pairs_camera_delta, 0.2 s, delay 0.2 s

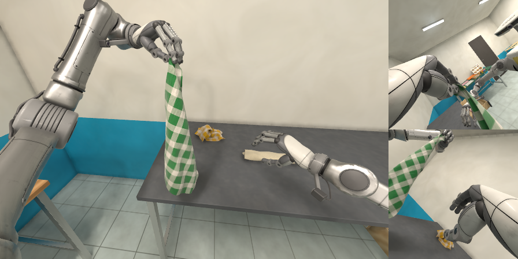R 236 79 549, -47 24 85, -40 -91 4, 50, tips 13 18 134, 25 84 135, 7 84 135, -11 84 132. L -57 -186 421, 61 79 4, -60 43 67, 0, tips 19 -52 132, 27 -61 137, 7 -56 135, -12 -52 131. Base. Head 6 30. Camera 1413, 0 -86 -50

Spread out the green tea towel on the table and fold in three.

R: position x=-9 y=-13 z=+10 rotation rx=+0.3 ry=-8.2 rz=-4.1 grip=-1 thumb thumb_x=+0 thumb_y=+0 thumb_z=+0 index index_x=+0 index_y=+0 index_z=+0 middle middle_x=+0 middle_y=+0 middle_z=+0 ring ring_x=+0 ring_y=+0 ring_z=+0 | L: position x=+1 y=+0 z=-2 rotation rx=+0.0 ry=+0.0 rz=+0.0 thumb thumb_x=+0 thumb_y=-7 thumb_z=-3 index index_x=-3 index_y=+12 index_z=-4 middle middle_x=+0 middle_y=+4 middle_z=-2 | base forward=+0 left=+0 turn_left=+0.0
